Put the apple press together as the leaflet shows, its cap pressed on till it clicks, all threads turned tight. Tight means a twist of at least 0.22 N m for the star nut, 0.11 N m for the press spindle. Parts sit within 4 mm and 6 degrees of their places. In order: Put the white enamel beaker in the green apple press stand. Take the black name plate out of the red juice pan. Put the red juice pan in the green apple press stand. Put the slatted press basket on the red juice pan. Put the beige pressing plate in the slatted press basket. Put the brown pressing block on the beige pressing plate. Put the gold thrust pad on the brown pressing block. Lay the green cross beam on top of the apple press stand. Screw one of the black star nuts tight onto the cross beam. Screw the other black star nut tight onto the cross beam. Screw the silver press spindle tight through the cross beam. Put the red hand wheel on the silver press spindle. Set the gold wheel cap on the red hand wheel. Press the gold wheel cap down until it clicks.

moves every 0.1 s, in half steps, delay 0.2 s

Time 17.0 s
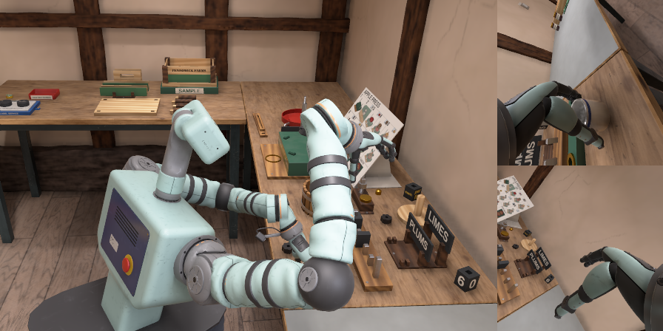C527 R570613475530594517582466546081t513490603i518589604m503590605e537627400 L549714508528594520442500582078t512506605i518415605m503415605e486697576

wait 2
Lt500498500i500504500m500503500
Lt500496500i500506500m500505500
Lt500496500m500505500
Lt500497500i500505500m500505500
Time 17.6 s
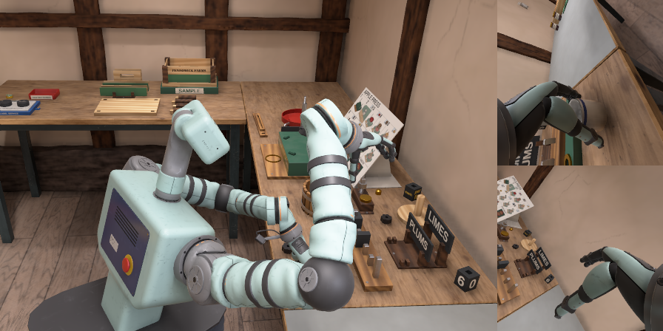C527 R570613475530594517582466546081t513490603i518589604m503590605e537627400 L549715508528594519443500582073t513504605i518419605m503418605e486698576

Lt500497500i500506500m500505500
Lt500497500i500506500m500505500
Lt500497500i500505500m500505500
Lt500497500i500506500m500505500
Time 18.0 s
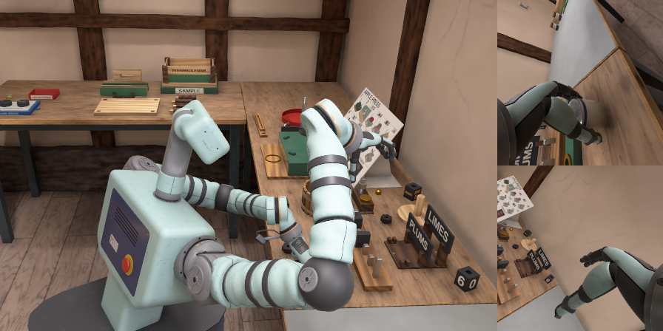C527 R570613475530594517582466546081t513490603i518589604m503590605e537627400 L549715508528594519443500582062t513500605i518426605m504424605e486698576

Lt500497500i500506500m500505500
Lt500497500i500505500m500505500
Lt500497500i500505500m500505500
Lt500502500i501500500m500505500
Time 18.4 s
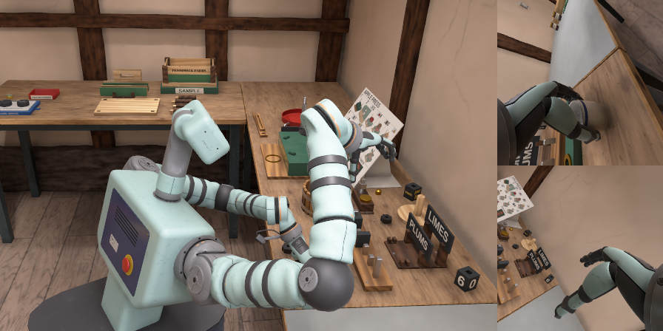C527 R570613475530594517582466546081t513490603i518589604m503590605e537627400 L549715508528594519443500582054t513497605i518431605m504429605e486698576

Lm500505500
Lt500493500i500504500m500501500
Lt501483499i499510499m500502499
Lt501476498i499514498m500504499
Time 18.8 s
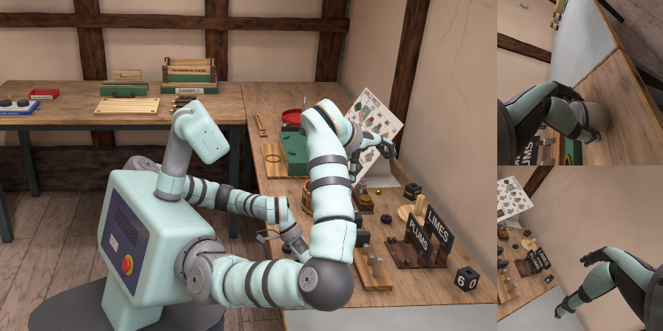C527 R570613475530594517582466546081t513490603i518589604m503590605e537627400 L549715508528594519443500582053t513498605i518432605m504434605e486698576

Lt501479498i499512498m500506498
Lt501478497i499515497m500509498
hold
hold
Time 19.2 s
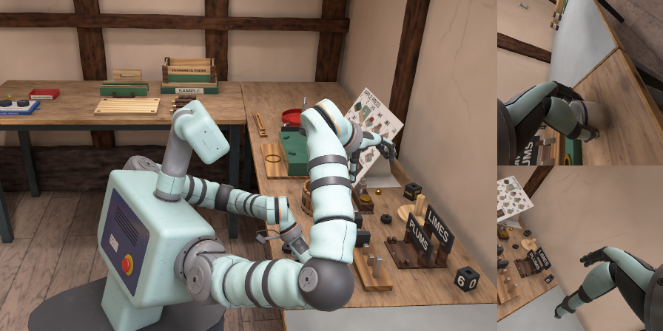C527 R570613475530594517582466546081t513490603i518589604m503590605e537627400 L549715508528594519443500582048t513494605i518434605m503432605e486698576

L497478500
L497456500
L494434508500502500500e516466505
L487420520500504500500e511458516
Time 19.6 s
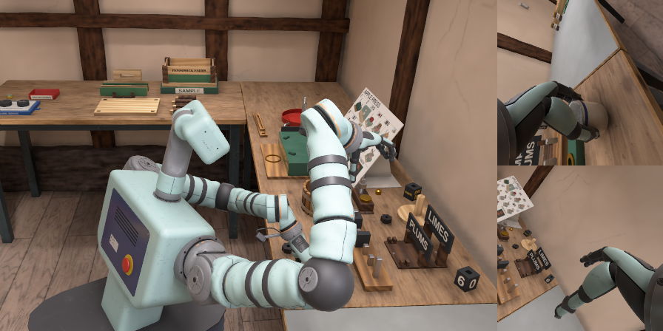C527 R570613475530594517582466546081t513490603i518589604m503590605e537627400 L549711508528594519443500582048t513494605i518435605m503433605e487695576

L477428545500506500500e496462539
L467444568500508500500e477474558
L461464583500512500500e458490566
L458478591500514500500t500478498e446500567
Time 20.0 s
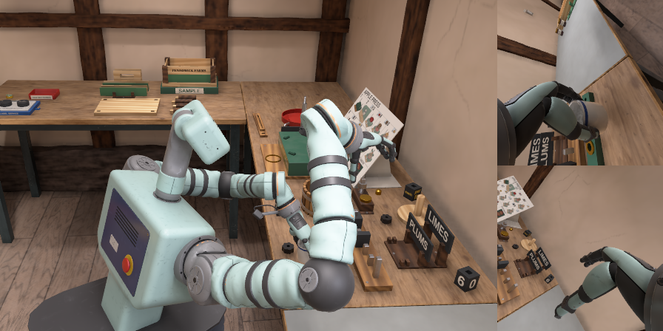C527 R570613475530594517582466546081t513490603i518589604m503590605e537627400 L546697515529594518446500584048t513494605i518435605m503433605e488688581

L456490592502512501500e440508565
L458496593502512501500e434512558
L459498592500514503500e431512553
L458498591499514502500e429510549
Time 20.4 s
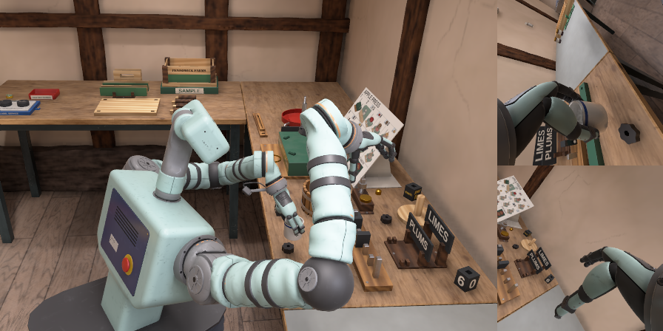C527 R570613475530594517582466546081t513490603i518589604m503590605e537627399 L536693537531594515455500589048t513494605i518435605m503433605e473688599

L459498589500512500500e431508543
L461498583502510501500e435504534
L468500566502508501500
L478500546502506501500
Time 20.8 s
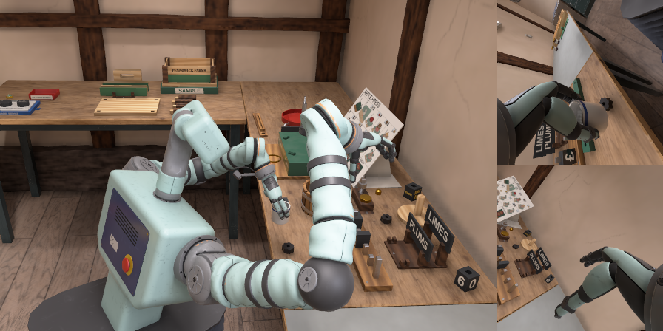C527 R570613475530594517582466546081t513490603i518589604m503590605e536627399 L528693556532594512464500593048t512495605i518435605m503433605e457690608

L488498526
hold
hold
L498498499500500500500
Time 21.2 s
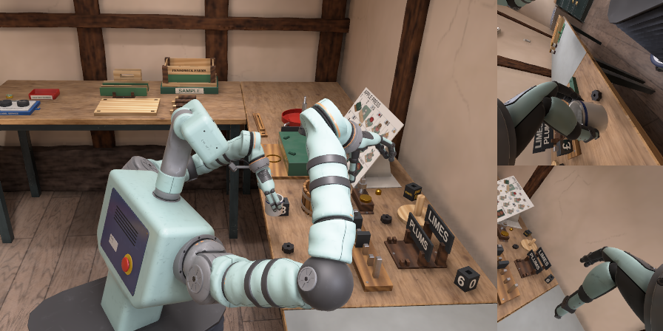C527 R570613475530594517582466546081t513490603i518589604m503590605e536627399 L525693563532594512467500594048t512495605i518435605m503433605e452690611

hold
B503503500
B507509500
B512516500
B517522500
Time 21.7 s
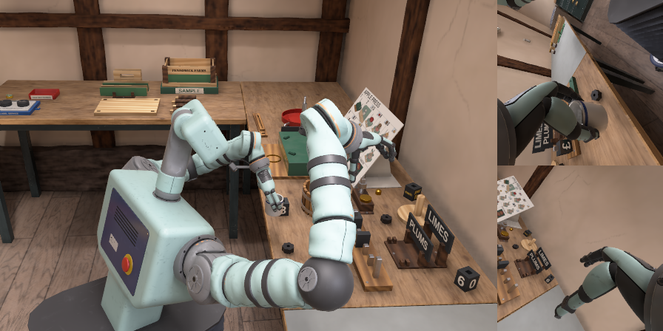C527 R570613475530594517582466546081t513490603i518589604m503590605e537627400 L525693563532594512467500594048t512495605i518435605m503433605e452690611

B522528501
B527534501
Lt499478498i500514498 B531538501
B534542501
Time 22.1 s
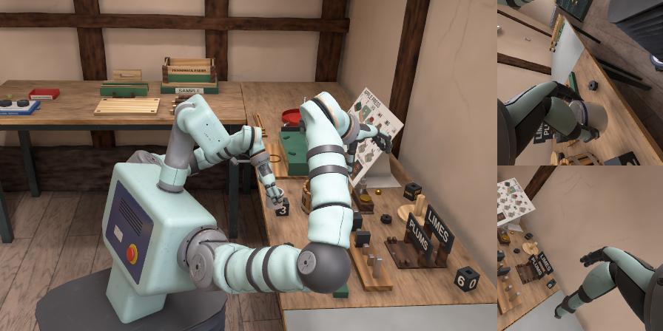C527 R571613487530594517582466546081t513490603i518589604m503590605e537626412 L526694575532594512466500594048t512495605i518435605m503433605e452690623

B536547501
B539550500
Lt502478498 B541552501
B542553501
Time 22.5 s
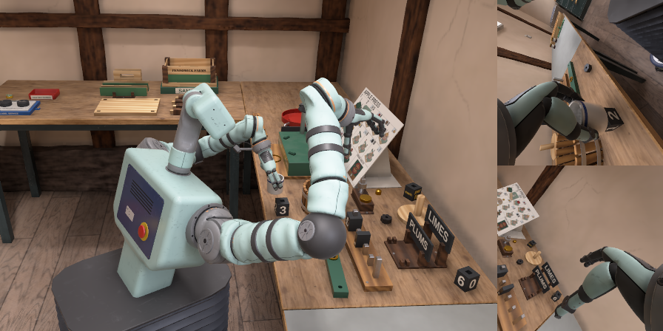C527 R573613515530594517582466547081t513490603i518589604m503590605e540626443 L527694603532594512466500594048t511495605i518435605m503433605e454690654

B543554501
B543554501
B542553501
L496496499 B540552501
